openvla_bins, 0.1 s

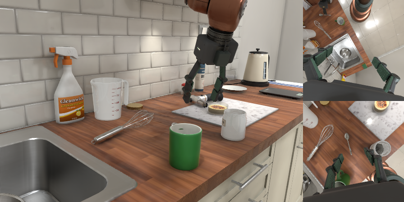R 148 -17 772, -13 79 59, 96 -5 28, 80. L -39 -364 323, -2 97 25, 2 25 -97, 138. Camera 317, 2 -97 -25

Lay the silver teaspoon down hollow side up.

done
